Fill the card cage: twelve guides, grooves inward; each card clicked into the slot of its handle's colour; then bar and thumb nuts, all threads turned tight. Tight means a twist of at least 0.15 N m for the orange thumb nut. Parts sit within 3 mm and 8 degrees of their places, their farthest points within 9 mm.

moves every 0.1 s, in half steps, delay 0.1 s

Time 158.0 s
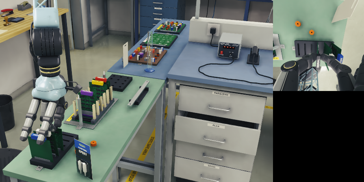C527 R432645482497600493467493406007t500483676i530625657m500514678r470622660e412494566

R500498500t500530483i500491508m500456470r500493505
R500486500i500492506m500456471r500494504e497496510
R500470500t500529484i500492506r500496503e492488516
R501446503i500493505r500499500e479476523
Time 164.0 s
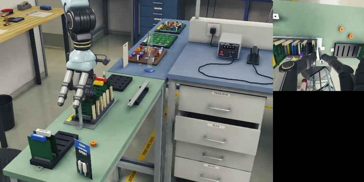C527 R451640527498600494466494406012t500483674i530622660m500519678r470622659e406490600

R496518498
Rt500493504
hold
Rt500493504
Rt500492504
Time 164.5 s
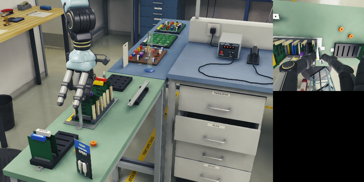C527 R451640527498600495466494406013t500482675i530622660m500519678r470623658e406490600

R497516501
R497504501
R496490498t500492503e496502518
R495468493e485492517
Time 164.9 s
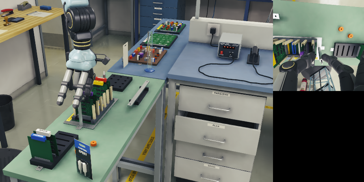C527 R451639527498600494466494406017t500478677i530622660m500518678r470623658e405490600

R490450484t500500499i500502498
R477456462t500504498
R463476435t500505498i500503497r500501499
R454492412t500504498
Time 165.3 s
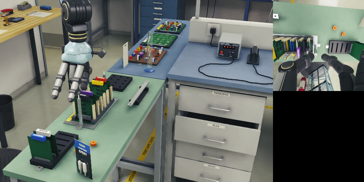C527 R447631521497600493466493406019t500476677i530621660m500518678r470624658e401486600

R449498405i500504496
R447500404
R447500404i500504496
R447500404i500505496
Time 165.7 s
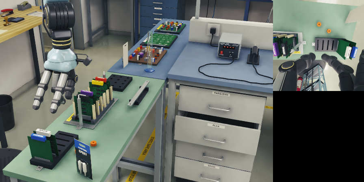C527 R436631502497600494467493406015t500479676i530621660m500518678r470624657e402484587

R446502406e512508436
R449506410i500503497
R454512417
R468520439
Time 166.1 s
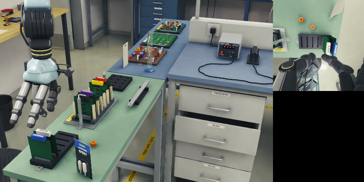C527 R425632482497600494466493406015t500480676i530625657m500518678r470624657e404486572

R480528463
R492526485
R496520496
hold
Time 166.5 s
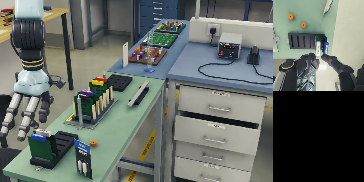C527 R422637475497600494467493406015t500480676i530625657m500518678r470624657e406489563

hold
R502500501
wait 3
R496506504
R493514510
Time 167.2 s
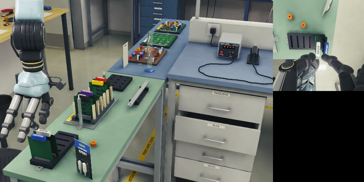C527 R421638475497600493466493406015t500480676i530625657m500518678r470624657e407489563

R494518508
R497518501
R506516496
R513512496
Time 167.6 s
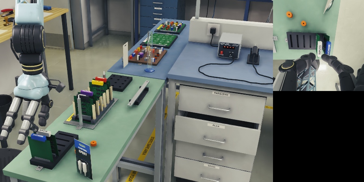C527 R420641476497600493466493406015t500480676i530625657m500518678r470624657e407490562

R517510497
R517510497
R514510503
R512508508t500502500m500498500
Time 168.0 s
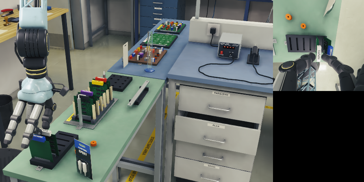C527 R424643475497600493466493406015t500480676i530625657m500518678r470624657e410492561

R507506508t500505500m500495500
R503504504
Rt500505500m500495500
Rt500504498i500499501m500492497
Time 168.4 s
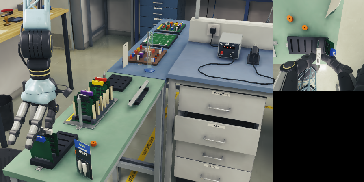C527 R425645477497600493466493406009t500483676i530625657m500515678r470624657e411493562

Rt500515493i500494505m500474487r500495504
R500502500t500526486i500493506m500460475r500493506
R500498500t500529484i500493506m500456471r500493506
R500486500t500529484i500492506r500492506
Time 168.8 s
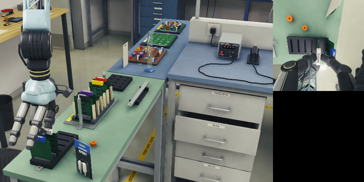C527 R425645477497600493466493406004t500485675i530620661m500513677r470620661e411493561

R500468500i500492506r500492506
R501446503i500492506r500492506
R503428508i500492505r500492505
R505422516t500528485i500492505r500492505
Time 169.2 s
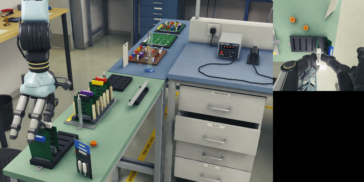C527 R425637477497600493466493406004t500485675i530611668m500513677r470611668e408490564

R511424528i500492505r500494504e469468549
R516432544i500492504r500493504e470472556
R521438557
R527446572i500496502r500498501
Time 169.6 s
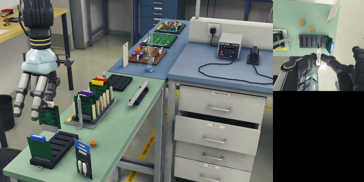C527 R428621484498600493466493406004t500485675i530601674m500513677r470602673e400482574

R532454583i500495502r500498501
R535464591502498501500
R536472594
R536480594502500501500
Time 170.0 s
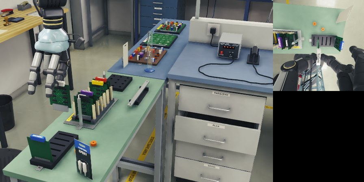C527 R435612502498600493467493406004t500485675i530595676m500513677r470600675e392477588

R539486597
R538490599
R538492599e479502556
R538496599e481506555
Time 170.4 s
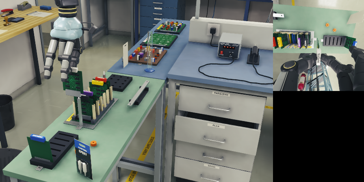C527 R443609522497600493467493406004t500485675i530595676m500513677r470599675e385475601

R538502599e486506551
R536514594503500499500e493510546
R532528583
R522548558
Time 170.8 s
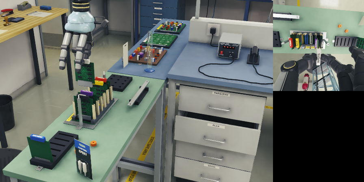C527 R451611543497600494467493406004t500485675i530595676m500513677r470599675e382477612

R512560530
R504560509
R502548501
R498532499
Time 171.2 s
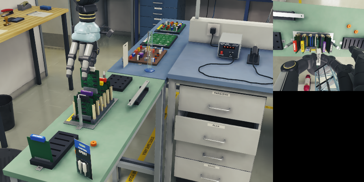C527 R453623549497600494467493406004t500485675i530595676m500513677r470599675e388482616

R498518499
hold
hold
R500500500
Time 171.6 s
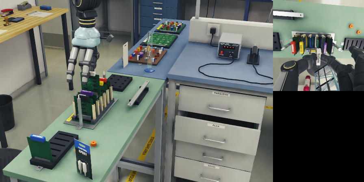C527 R453626549497600494467494406004t500485675i530595676m500513677r470599675e391484616

hold
hold
R498506499
R498516499500502500500
R500522500
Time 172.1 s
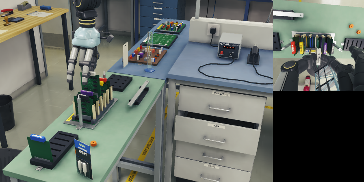C527 R453627549497600494467494406004t500485675i530595676m500513677r470599675e391484616

R499524502
R499532502
R500540500
R500544500
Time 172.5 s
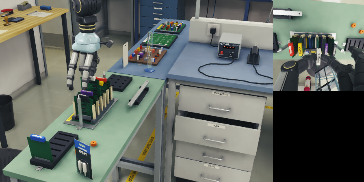C527 R453632549497600494466494406004t500485675i530595676m500513677r470599675e394486615

R500542500t500526487m500459475r500499500
R500534500t500521490m500465481
R501526498t500515494m500475488
R500516500t500505498m500491497r500501500
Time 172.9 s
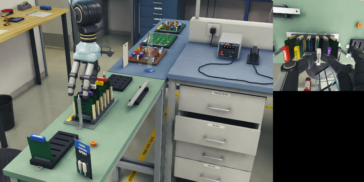C527 R453641549497600494466494406004t500485675i530595676m500513677r470598675e400490614

R500510500t500500499m500499500
R498508499t500500499m500501500
Rt500500499
Rm500502500
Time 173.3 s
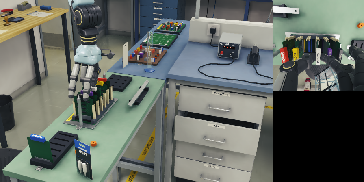C527 R453643549497600494466493406007t500482675i530595676m500513677r470599675e401491614

Rt500500499m500503500
R498502499
R498490499500500500500m500504501
R497478496t500501500e487494512
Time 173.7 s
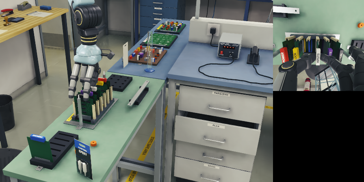C527 R453643549497600494466493406009t500481674i530595676m500514677r470599675e401491615

R495472488m500503501e487490504
R494478481500500500500i500502499m500501500r500502499e492488494
R492492476t500499501i500515492r500513492e500494487
R492506480i500517491m500501500r500519488e508500488
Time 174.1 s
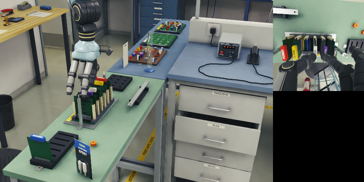C527 R452638546497600493466493406011t500482674i530596676m500517678r470600674e399490615

R496518489t500498501i500516490r500518488e513508491
R500522496i500515489r500512491e514510494
R498522499i500512491r500507494e513512497
Rt500493504i500508494e510510503
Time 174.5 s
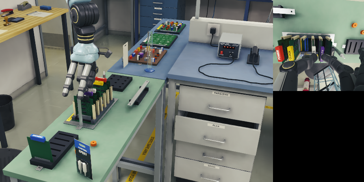C527 R451640544498600494466494406009t500486673i530616663m500518677r470620661e400490613

R498518499497500501500t500493504
Rt500491505i500501499m500500501r500503497
R498516499t500490505
R499504497t500489506r500502498
R497490496t500489506
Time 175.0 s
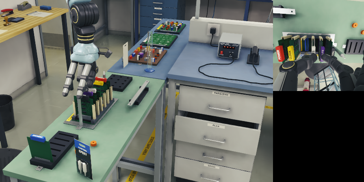C527 R451640544498600494466494406011t500484674i530622659m500518678r470620661e400490613

R494470486t500490505
R487454469t500494502
R475458443t500502498i500502499
R466474420t500505497
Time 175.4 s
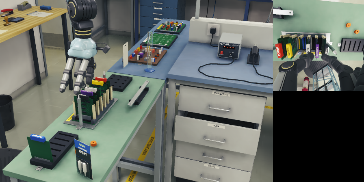C527 R449633540498600493466493406021t500474679i530622659m500518678r470619662e397487612

R462488405i500502499
R460496402r500505496
R459500403t500502499
R461500404
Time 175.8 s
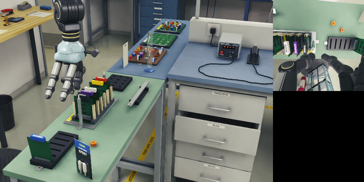C527 R441631520497600494466493406016t500478676i530623658m500518678r470620661e398484600

R459500403i500502498r500504496
R459500403
R459500403r500503497
R461500404i500503497r500505496
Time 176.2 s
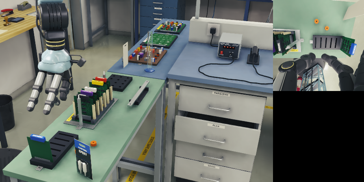C527 R432631500497600494466493406015t500479676i530623659m500518678r470621660e401483585

R459500403r500503497
R461500404r500503497e514514436
R461506409499498502500r500501499e516518436
R467514419e515520438
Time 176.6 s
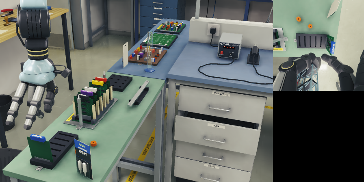C527 R424631479497600494466493406015t500479676i530622659m500518678r470624657e403485571

R476522441498500499500e514520449
R486528466
R493524487
R497518496
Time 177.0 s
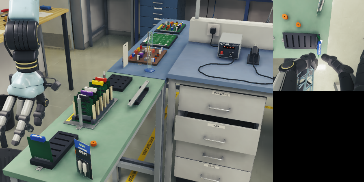C527 R419636468497600494467493406015t500479676i530622659m500518678r470625657e407490559

hold
hold
hold
R500506496
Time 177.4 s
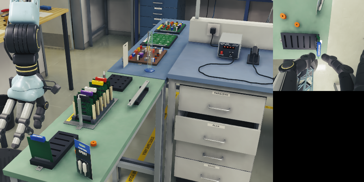C527 R419638468497600493467493406015t500479676i530622659m500518678r470625657e407491558

R504516493
R508524493
R512526495
R512522499
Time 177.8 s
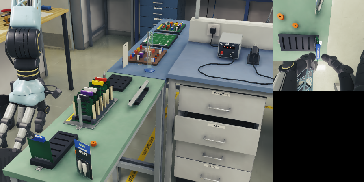C527 R420641467497600493467493406015t500479676i530622659m500518678r470625657e409493556

R511516505
R507510513
R506506514t500501500i500502498m500497500
R504504509t500505500m500494500
